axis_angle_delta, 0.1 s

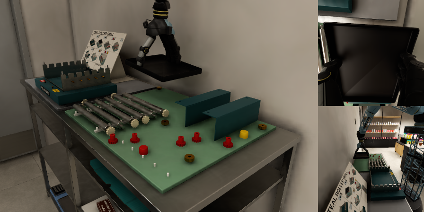R 679 -321 189, 5 9 -99, 94 -35 1, 152, tips 0 -93 172, 30 91 178, 0 90 178, -30 90 178. Base. Camera -227 -853 384, 81 47 -36, 50 -86 0

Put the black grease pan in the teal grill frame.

position: -0.8 6.4 2.4; rotation: 0.98 -0.17 -0.01 3.5; thumb: 0.0 -2.9 -1.7; index: 0.0 1.7 -0.9; middle: 0.0 1.7 -0.9; ring: 0.0 1.3 -0.7
base: 0.0 0.0 0.0
